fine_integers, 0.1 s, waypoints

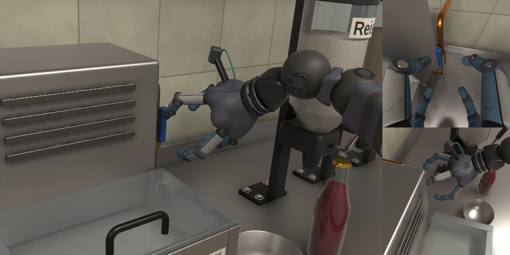R 485 -36 227, 80 16 -57, -25 -78 -58, 86, tips 0 -51 147, 51 0 147, 0 51 147, -51 0 147. Camera -94 446 512, 72 -60 -35, -62 -78 7
48530,-3629,22706,-23521,7026,-11266,8599,0,-5111,14683,5094,0,14675,3,5088,14675,-5089,1,14675

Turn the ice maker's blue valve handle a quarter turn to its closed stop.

48740,-3669,22736,-23512,7202,-11272,8659,0,-5162,14706,5115,0,14696,3,5046,14685,-5046,1,14685
